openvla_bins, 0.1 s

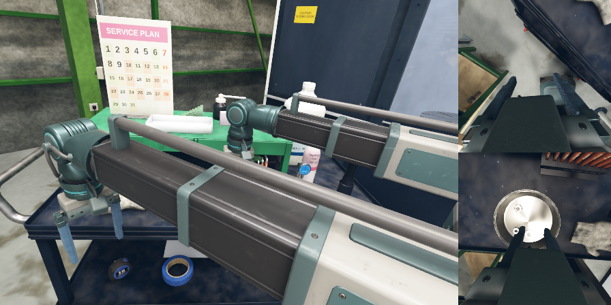R 17 111 719, -7 89 44, 99 3 9, 40. L -276 192 507, -7 90 44, 66 -29 70, 80. Camera 1346, 7 -89 -44

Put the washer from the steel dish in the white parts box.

128 128 128 128 126 127 127 128 128 128 128 128 128 255
